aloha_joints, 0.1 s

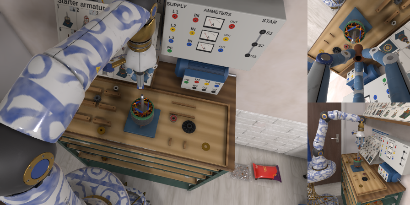R joints -25 10 -39 89 7 83 -30, 467 -58 291, 1 0 -100, 96 27 1, 15, tips 0 -16 146, 14 7 146, -13 8 146. Torso joints 507. Base. Camera 120 -158 797, 48 7 -87, 22 -97 4
[-0.433, 0.178, -0.673, 1.547, 0.114, 1.452, -0.516, 0.11, 0.000, -0.016, 0.146, 0.014, 0.007, 0.146, -0.013, 0.008, 0.146, 0.507, 0.000, 0.000, 0.000]

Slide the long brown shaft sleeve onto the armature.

[-0.435, 0.148, -0.674, 1.610, 0.091, 1.422, -0.519, 0.01, 0.000, -0.002, 0.139, -0.003, -0.002, 0.136, 0.005, -0.003, 0.135, 0.507, 0.000, 0.000, 0.000]
